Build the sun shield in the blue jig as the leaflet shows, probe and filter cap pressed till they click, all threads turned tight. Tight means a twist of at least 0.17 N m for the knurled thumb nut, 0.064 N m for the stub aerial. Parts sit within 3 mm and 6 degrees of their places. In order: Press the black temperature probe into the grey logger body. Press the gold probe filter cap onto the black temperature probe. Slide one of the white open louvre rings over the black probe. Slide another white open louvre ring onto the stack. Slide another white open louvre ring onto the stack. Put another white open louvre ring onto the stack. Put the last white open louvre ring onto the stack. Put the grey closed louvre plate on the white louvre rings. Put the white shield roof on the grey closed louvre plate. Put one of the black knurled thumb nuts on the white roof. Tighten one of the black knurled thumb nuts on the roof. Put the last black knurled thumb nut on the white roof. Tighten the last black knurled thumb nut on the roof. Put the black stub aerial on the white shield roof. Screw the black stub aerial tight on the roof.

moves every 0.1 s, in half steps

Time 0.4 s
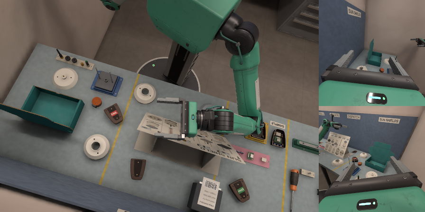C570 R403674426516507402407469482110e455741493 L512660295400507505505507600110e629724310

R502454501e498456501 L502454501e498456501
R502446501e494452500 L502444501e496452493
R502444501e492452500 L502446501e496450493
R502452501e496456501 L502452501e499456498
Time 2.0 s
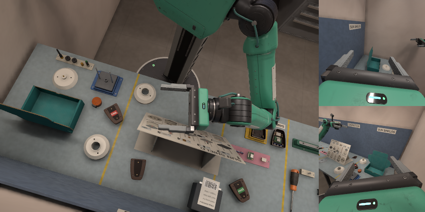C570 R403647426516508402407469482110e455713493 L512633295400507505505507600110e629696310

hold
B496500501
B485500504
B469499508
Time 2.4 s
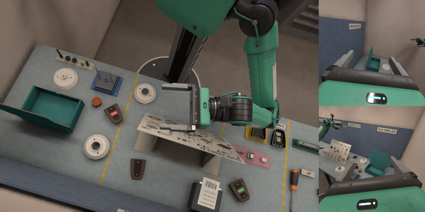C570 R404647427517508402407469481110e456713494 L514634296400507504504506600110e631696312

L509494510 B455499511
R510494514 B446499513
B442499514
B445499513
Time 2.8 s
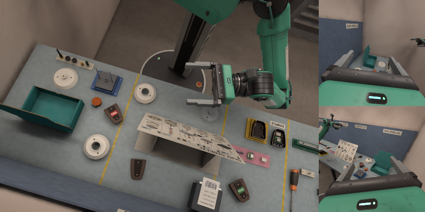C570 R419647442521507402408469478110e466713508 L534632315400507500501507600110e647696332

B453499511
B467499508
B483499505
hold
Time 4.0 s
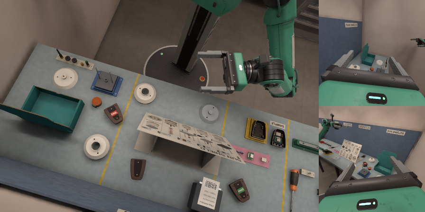C570 R424647448523508403408469476110e472713518 L542633324400507498499507600110e658696347

hold
R504526484508504500460
R506556463518508499460
R507580446524512497460
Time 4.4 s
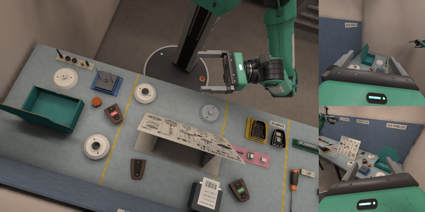C570 R424653444520513403407471477087e474713519 L542633324400507498499507600110e658696347

R507590438528514496460
R506598436532514495460
R507598438532512495478
R507598438532512495500
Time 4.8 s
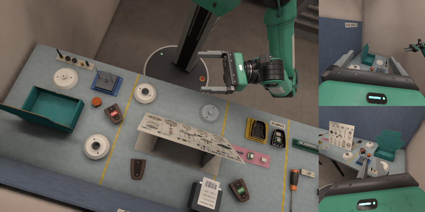C570 R425673431512533406404478480026e479714521 L542633324400507498499507600110e658696347

R507598438532512495500e501502498
R507598438532512495500
R509598437532510495500
R509598437532510495500
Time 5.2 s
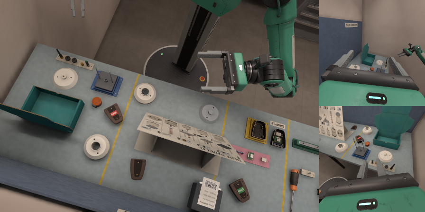C570 R427696415506556417402487484026e479715520 L542633324400507498499507600110e658696347

R507596440531510493500e477504469
R507596440531510493500e473508458
R509596439531508493500e473508450
R510594441531506493500e472508446
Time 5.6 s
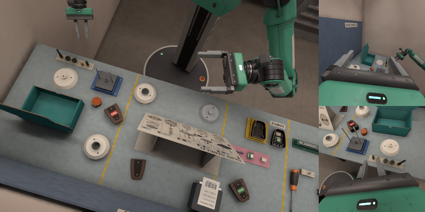C570 R429717402504573431401495488026e474716513 L542633324400507498499507600110e658696346

R509586445529506494500e477508442
R508568456524506495500
R506548469516504497500
R504524486508502498500
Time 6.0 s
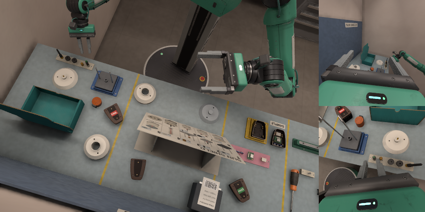C570 R430731394505582443400499491026e470717503 L542633323400507498499507600110e658696347

R501506498
R501498502500500500500
hold
R500500500
R499516488
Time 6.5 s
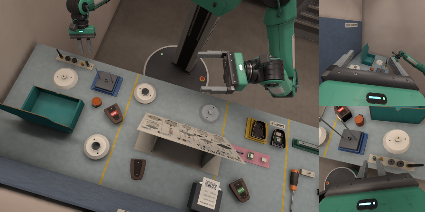C570 R430731394505582443400500491026e470717502 L542633324400507498499507600110e658696347

R497532476
R495544470
R495546474500500500500e509510474
R498542486e511510482
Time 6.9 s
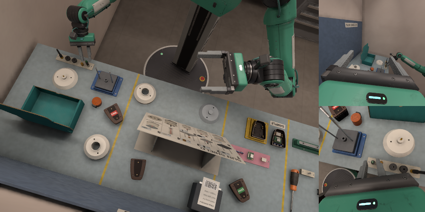C570 R428740388505582444400500491026e471719497 L542633323400507498499507600110e658696347

R499532496
R501518502
hold
hold
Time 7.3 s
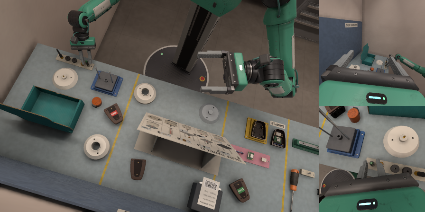C570 R428744387505582444400500491026e472720497 L542633324400507498499507600110e658696347

R501498502500500500474
hold
hold
hold
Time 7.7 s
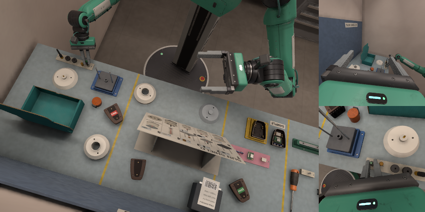C570 R428744387505583444400500491011e472720497 L542633324400507498499507600110e658696347

hold
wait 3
R502496501
hold
hold
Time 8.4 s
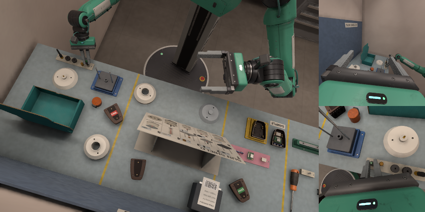C570 R428744387505583444400500491011e472720497 L542633324400507498499507600110e658696347

hold
R501474504
R501450504
R504438501
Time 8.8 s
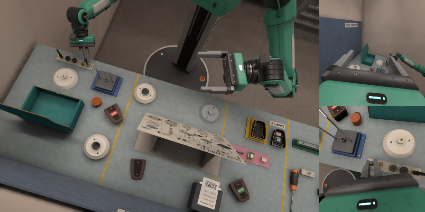C570 R428739388505582444400500491011e470719497 L542633324400507498499507600110e658696347

R510440497e485496484
R523452487
R539468476500498500500
R556484465500496500500
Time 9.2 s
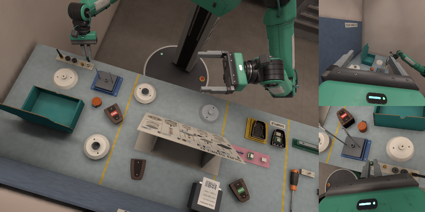C570 R434729384505583444400500491011e469719494 L542633324400507498499507600110e658696347

R571494458e521514465
R578498454498498501500e531518462
R577500457500496500500e531518462
R560500464
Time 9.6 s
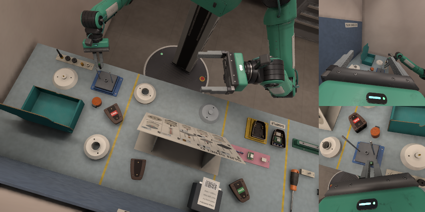C570 R450729375506583444401500488011e474722487 L542633324400507498499507600110e658696347

R543500475
R521498488
hold
hold
hold
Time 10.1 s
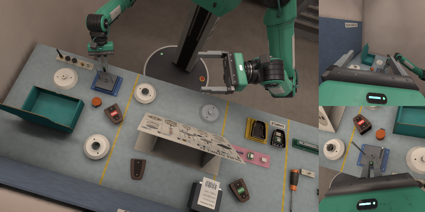C570 R454729372507583444401500488011e476723484 L542633324400507498499507600110e658696347

hold
hold
R499500504
hold
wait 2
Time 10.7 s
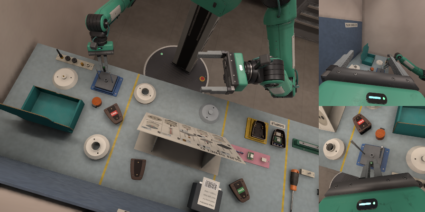C570 R454730372507583444401500488011e476723484 L542633324400507498499507600110e658696347

R505502480
R507508460498500501500
R506510457
R505508465
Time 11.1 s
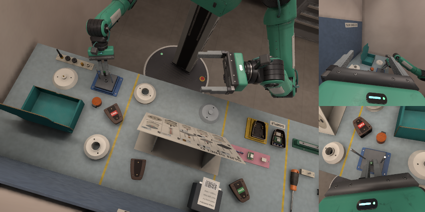C570 R454731366507582444401500488011e476723479 L542633323400507498499507600110e658696347

R505512482
R503518495
R499522504e511504501
R499522504
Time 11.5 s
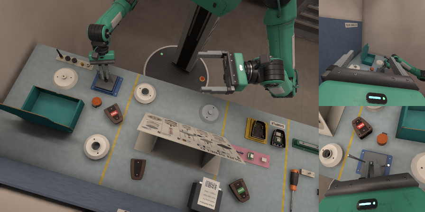C570 R455734363507582443401500488011e477723478 L542633323400507498499507600110e658696347

R501524502
R501530502
R501528502
hold
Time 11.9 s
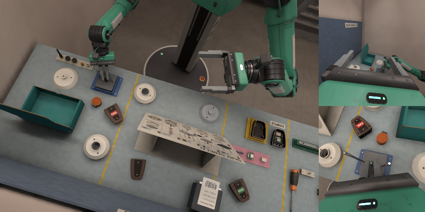C570 R455737363506581442401499488011e478724479 L543633324400507498499507600110e658696347

hold
hold
R501514502
R501506502
R501498502
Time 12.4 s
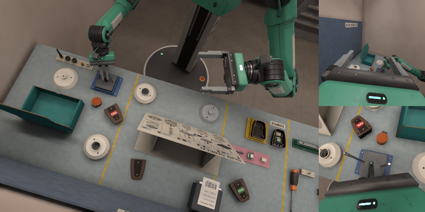C570 R455737363506582443401499488011e478724478 L542633323400507498499507600110e658696347

R501490504
R501488504
hold
hold
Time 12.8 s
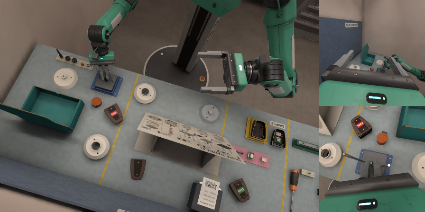C570 R455736363506582444401500488011e477724478 L542633323400507498499507600110e658696347

R501496502
R501498502
R501500502
R501504502499500498510
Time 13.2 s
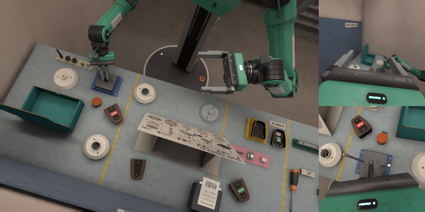C570 R455736363507582444401500488011e477723478 L542633323400507498499507600110e658696347

hold
hold
hold
R500496506
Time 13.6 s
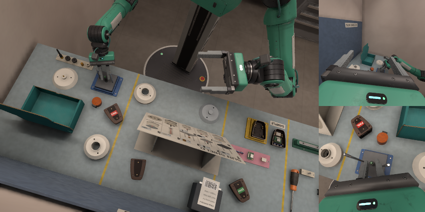C570 R455736363507582443401500488021e477723478 L542633324400507498499507600110e658696347

R497476520e497500505
R495454535e491496513
R495438547e483492520
R491438555500500500504e479490527
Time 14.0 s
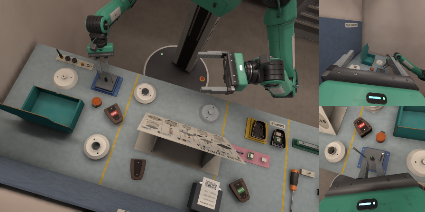C570 R454727370507582443401500488022e476723481 L542633324400507498499507600110e658696347

R481460564e485492542
R467488574500502500500e493492560
R456514584500504500500e501492577
R446528586500506500500e507490581
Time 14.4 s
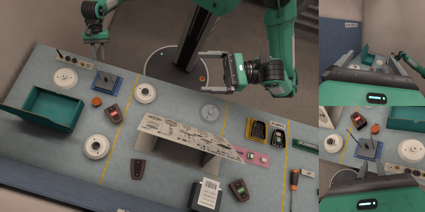C570 R446725386506582443401500490025e474721493 L542633324400507498499507600110e658696347

R434536575500508500500
R423540558500508500500
R414540533501506502500
R415536514501506502500e482492497
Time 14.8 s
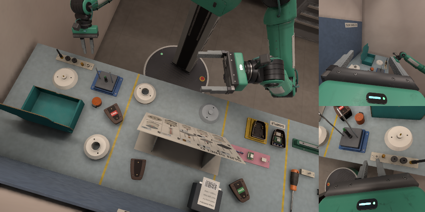C570 R430734396503582443400500495025e473718505 L542633324400507498499507600110e658696347

R430528504500506500500
R452520501
R475508501
R492500502499502502500
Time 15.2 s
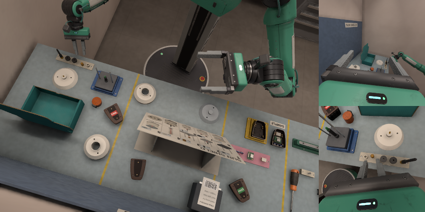C570 R421737396502582443400500497025e470717503 L542633324400507498499507600110e658696347

hold
hold
hold
hold
R502498499
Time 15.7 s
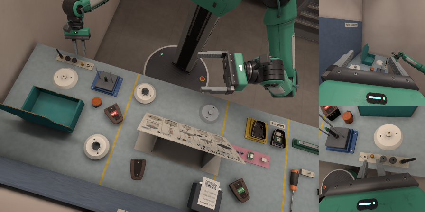C570 R421737396501582443400500498025e471717503 L542633324400507498499507600110e658696347

hold
R502498499
hold
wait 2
R502512485
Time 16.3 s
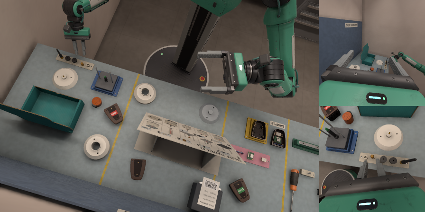C570 R421737395501582443400500498025e470717503 L542633324400507498499507600110e658696347

R501526468
R501538462501500498500
R501542468
R501538481
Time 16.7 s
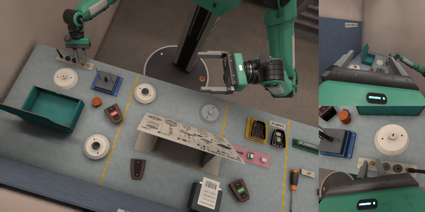C570 R421744389502582443400501498025e470719497 L542633323400507498499507600110e658696347

R501530496e511508488
R501516502
hold
R501508502500500500475
